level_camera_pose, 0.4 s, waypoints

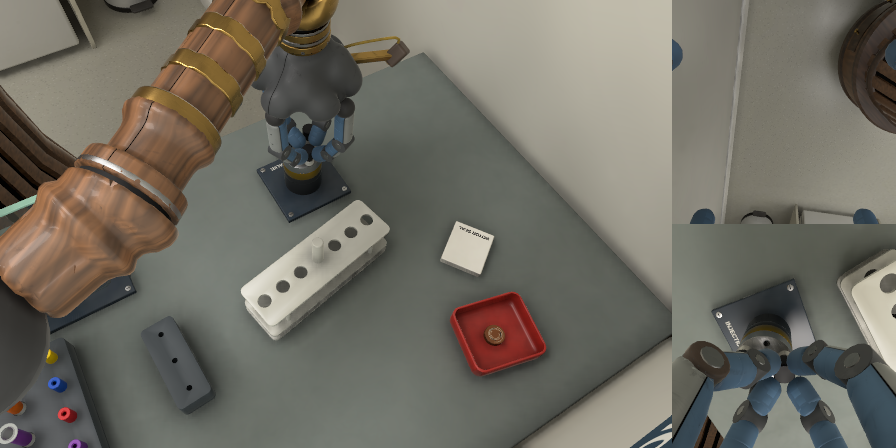R -26 569 458, 1 100 0, -57 0 -82, 15, tips 0 -17 179, 18 0 179, 0 17 179, -17 -1 179. L -164 579 963, 1 100 -1, -6 -1 -100, 195, tips 0 110 179, 110 0 179, 0 -110 179, -110 0 179. Base. Camera 688, 2 86 50, 100 -2 0
R493642364501600500443500418015t500500500i500500500m500500500r500500500 L459645491501600499494499400195t500500500i500500500m500500500r500500500 B500500500

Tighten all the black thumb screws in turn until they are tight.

R493642364500600500418500443000t500507496i489501493m500490494r511500493
